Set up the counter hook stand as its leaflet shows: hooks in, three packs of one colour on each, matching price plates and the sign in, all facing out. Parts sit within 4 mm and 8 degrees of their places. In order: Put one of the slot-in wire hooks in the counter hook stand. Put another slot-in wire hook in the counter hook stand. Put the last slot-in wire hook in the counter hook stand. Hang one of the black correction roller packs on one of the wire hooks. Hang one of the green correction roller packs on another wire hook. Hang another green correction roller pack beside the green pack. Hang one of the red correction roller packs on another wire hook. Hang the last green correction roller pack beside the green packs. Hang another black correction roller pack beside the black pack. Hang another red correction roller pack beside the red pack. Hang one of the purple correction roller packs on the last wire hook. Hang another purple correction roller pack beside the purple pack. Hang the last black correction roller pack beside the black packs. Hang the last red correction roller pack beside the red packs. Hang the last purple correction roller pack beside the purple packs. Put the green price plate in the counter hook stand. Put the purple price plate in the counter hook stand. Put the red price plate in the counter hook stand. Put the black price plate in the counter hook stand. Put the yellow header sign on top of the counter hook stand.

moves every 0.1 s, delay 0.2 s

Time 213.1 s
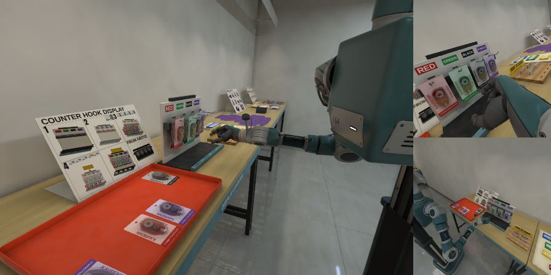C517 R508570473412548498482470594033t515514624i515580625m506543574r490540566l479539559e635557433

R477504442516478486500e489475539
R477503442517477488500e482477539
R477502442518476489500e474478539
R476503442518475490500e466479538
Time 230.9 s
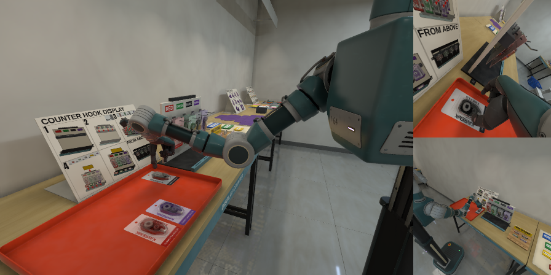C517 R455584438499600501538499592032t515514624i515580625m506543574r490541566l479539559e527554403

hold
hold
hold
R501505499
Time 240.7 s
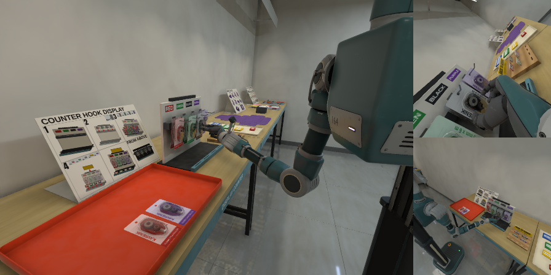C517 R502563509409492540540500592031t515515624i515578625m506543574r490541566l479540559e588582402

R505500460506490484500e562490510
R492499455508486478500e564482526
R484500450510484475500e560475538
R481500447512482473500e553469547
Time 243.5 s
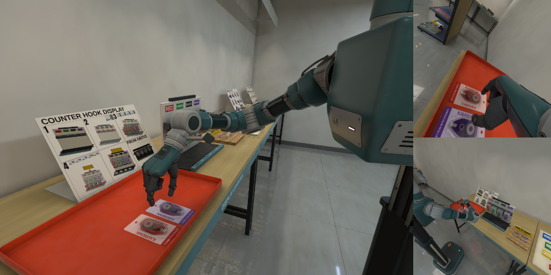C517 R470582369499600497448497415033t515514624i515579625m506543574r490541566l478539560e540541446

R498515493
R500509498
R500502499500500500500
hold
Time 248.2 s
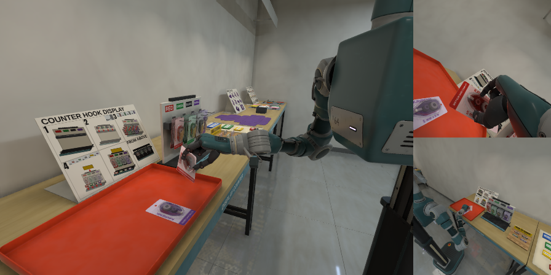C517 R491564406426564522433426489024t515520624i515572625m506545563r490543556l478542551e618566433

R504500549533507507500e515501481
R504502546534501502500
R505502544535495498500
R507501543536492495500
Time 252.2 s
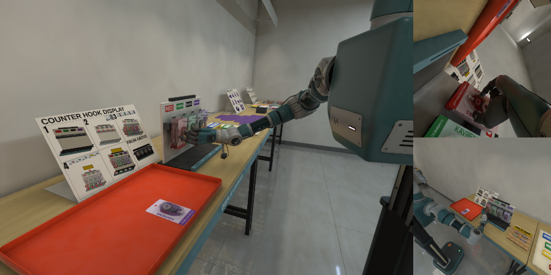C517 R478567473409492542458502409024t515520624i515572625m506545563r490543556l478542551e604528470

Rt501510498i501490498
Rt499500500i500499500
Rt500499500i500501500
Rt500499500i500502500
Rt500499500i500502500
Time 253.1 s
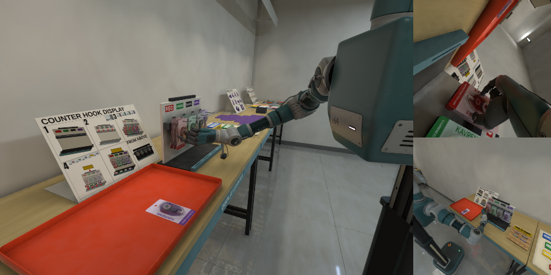C517 R478567473409493542458502409029t515516624i515576625m506545563r490543556l478542551e604528470

Rm500498507r500498506l500499503
Rm500499507r500499504l501499505
Rm500500505r500500503l501499504
Rr500500502
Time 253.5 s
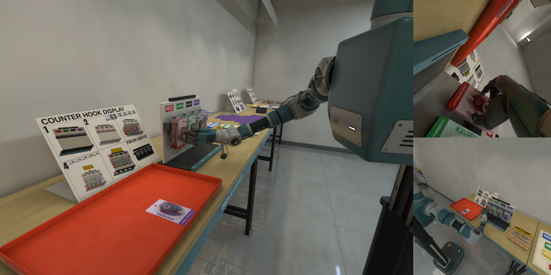C517 R478567473409493542458502409029t515516624i515577625m506543571r490540561l478540555e604528470

Rr500500502l500499502
Rr500500502l500500502
R506499496r500500502
R516500491r500500502
R528500484499500500500t500498500i500502500e521489499
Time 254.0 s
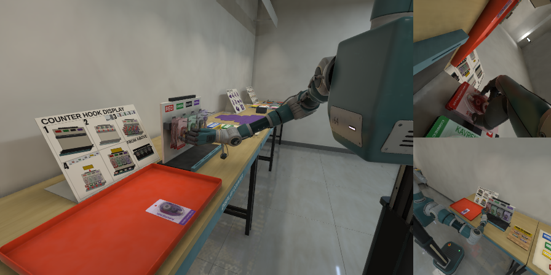C517 R478567473409493542458502409030t515516624i515577625m506544574r490540564l478539559e605528470

R537500477496501499500e528485497
R535499473490502498500i500502500e527486496
R525496471483504497500e524492494
R512493471475505496500
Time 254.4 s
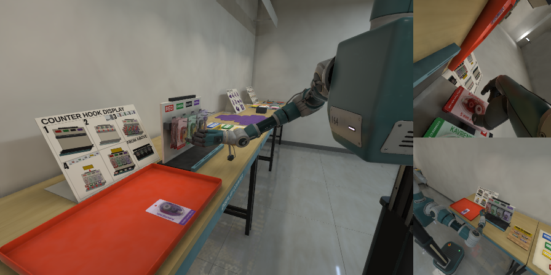C517 R490567466410496543457499410032t515514624i515579625m506544574r490540566l479539560e615522469

R504491472469507494500
R499492473468507493500
R497495475472506493500
R496495476479504494500e510538474
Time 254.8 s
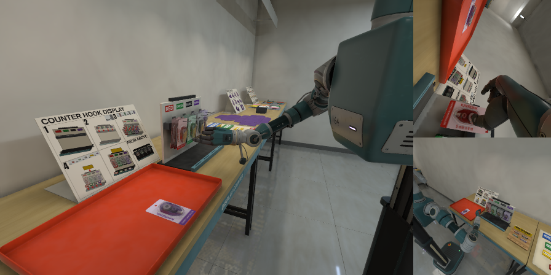C517 R495566455414520547448471419033t515514624i515580625m506544574r490540566l479539560e623528464

R495497477485502495500e498512494
R494498478488501495500e486483517
R490501473488502493500e470467532
R487503463485503490500e459471531
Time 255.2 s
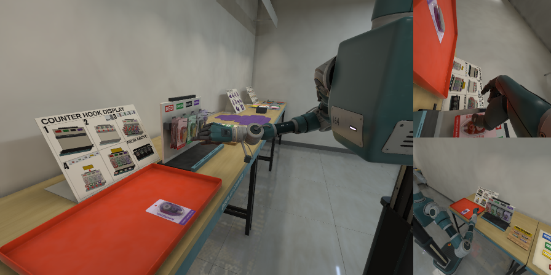C517 R494565445419540543441455432033t515514624i515580625m506544574r490540566l479539560e623533461

R485506457486502486500e459490519
R485509455490501485500e464515504
R484512452492499484500e465532495
R482513448493495482500e459536491
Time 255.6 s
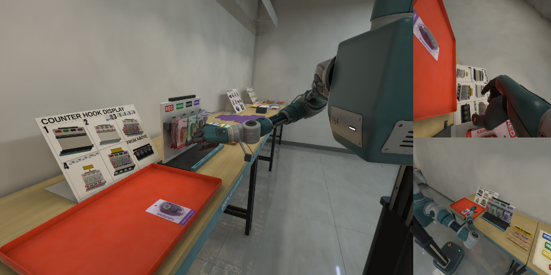C517 R490567431429560537432454443033t515514624i515580625m506544574r490540566l479539560e607530469

R480514445493491479500e449528491
R481515447493487476500e443513495
R484514452493484474500
R487513460494482474500
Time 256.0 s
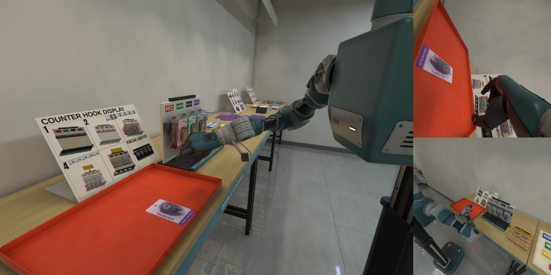C517 R483573409445579526426468440033t515514624i515580625m506544574r490540566l479539560e587542464

R489512466494480475500
R490512470493479475500
R491511472493480476500
R492512476494483479500
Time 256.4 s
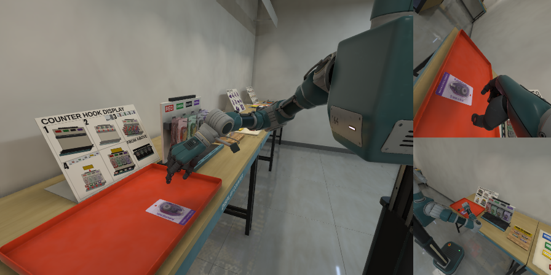C517 R479580393472596510436490423033t515514624i515580625m506544574r490540566l479539560e565540461

R494514481495486484500
R497517488496492490500
R500516494498496496500
R501510498
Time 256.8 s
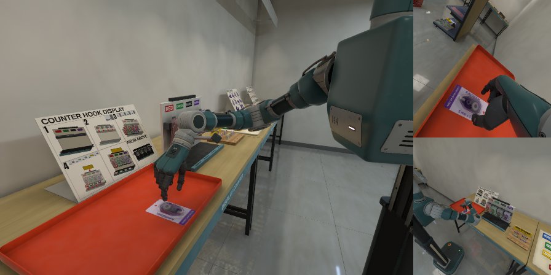C517 R477586384498600501454500411033t515514624i515580625m506544574r490540566l479539560e552541454

R501503499500500500500
hold
hold
hold
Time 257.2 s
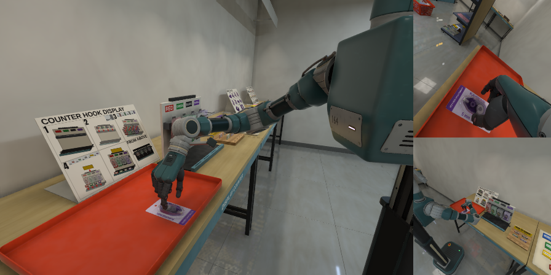C517 R477589383500600500456500410033t515514624i515580625m506544574r490540566l479539560e552542454

R501507499
R501514499
R501518499
R501515498
R501509498
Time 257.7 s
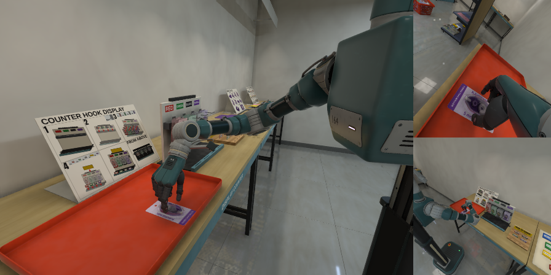C517 R477594383500600500456500410033t515514624i515580625m506544574r490540566l479539560e552544453

R501503499
hold
Rt500503500i500497500
Rt500506500i500495500
Ri500495500
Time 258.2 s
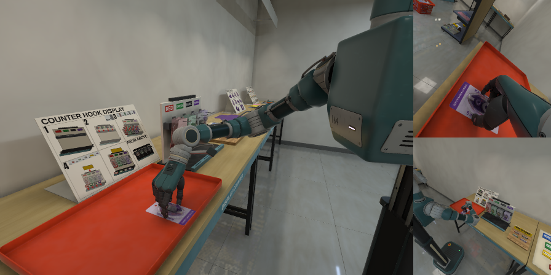C517 R478596383500600500456500410033t515514624i515580625m506544574r490540566l479539560e553544452

Rt500504500i500495500
Rt500504500i500495500
Rt500502500i500497500
Rt500510498i501490498m500500498r500501498l500500498
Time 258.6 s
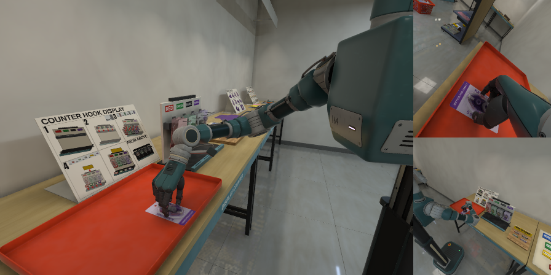C517 R478596383500600500456500410025t515519625i515574626m506544574r490540566l479539560e553544452

Rt501517496i502483496m500500497r500500497
Rt501520495i502480495m500500497r500500497l501500497
Rt501521495i502479495m500500497r500500497
Rm500500497r500500497l501501498
Rm500500497r500500497l501500498
Rm500500497r500500497l500500498
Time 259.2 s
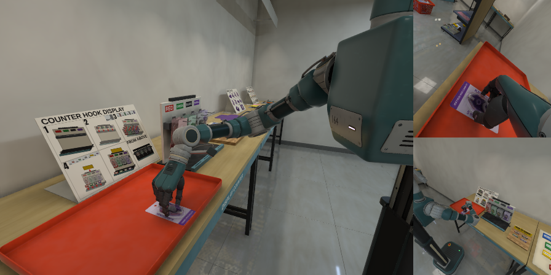C517 R478596383500600500456500410023t515521624i515573625m506544570r490540562l479539557e553544452

R500498499
R500490499m500500497r500501497l500500498
R501480500
R504472504502501504500m500501497l500501498
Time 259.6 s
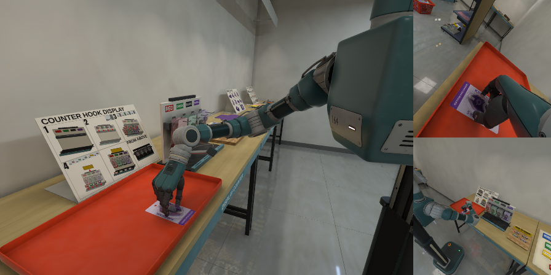C517 R477596383500600500456500410023t515521624i514573625m507544566r490540559l479540554e552544453

R506470511504502508500
R510473523507503516500t502521495r499501499l500501499
R514478533510504522500
R519481540513505528500
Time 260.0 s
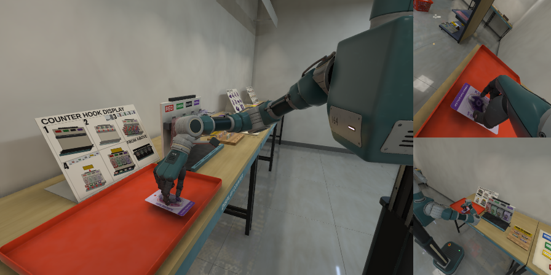C517 R478585387492600503454499411022t515521624i514572625m507545563r490541557l478541552e558539459

R520481544515506531500r500502499l500501499
R520482543515507531500
R518483541515506529500
R516485537514506526500
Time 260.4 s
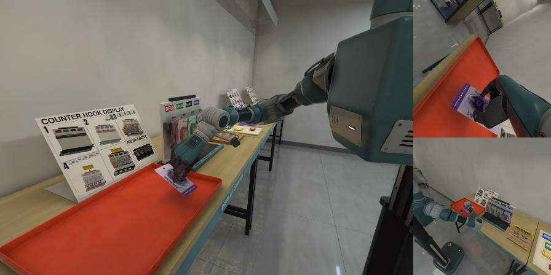C517 R484577405455587521449494414022t515521624i514572625m507545563r490543556l478542551e581530470

R514487535514507523500
R513490534515510521500
R513490536517511521500
R511490537519509521500
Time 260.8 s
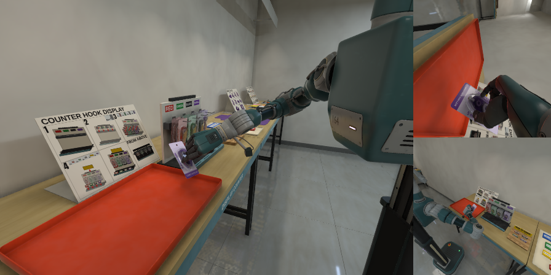C517 R489570421431560539444489418022t515521624i514572625m507545563r490543556l478542551e599525472

R508490536520505521500
R504492531518499520500
R500494525517493517500t500520495e526515486
R498496519515491513500e520515487
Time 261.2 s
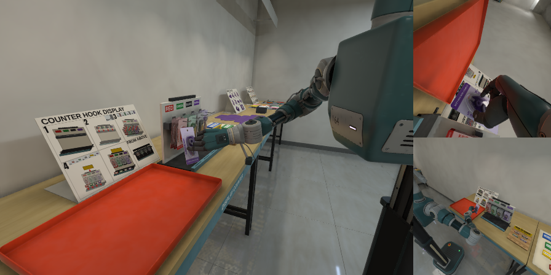C517 R492565436422526556440491421022t515521624i514572625m507545563r490543556l478542551e611527469

R497497515513491510500e510506494
R497497512512491509500e497492504
R497497510511491508500e488481512
R498497506507493506500e489484510
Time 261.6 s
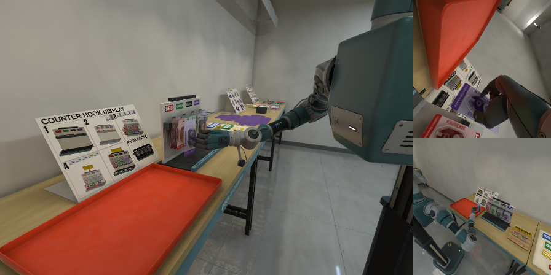C517 R490562444413502549451496413022t514521624i514572625m507545563r490543556l478542551e616529467

R499498501e495492505
hold
hold
hold
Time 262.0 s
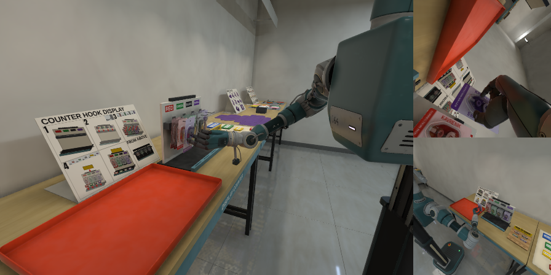C517 R489562446409492542458500409022t514521624i514572625m507545563r490543556l478542551e613525469

B499497500
B498492500
B496485500
B495478500
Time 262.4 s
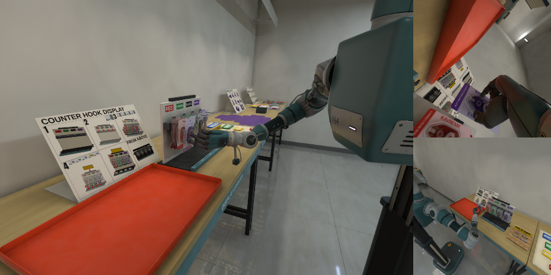C517 R489562446409492542458500409022t514521624i514572625m507545563r490543556l478542551e614525470

B493471501
B491466501
B490461501
B489457500
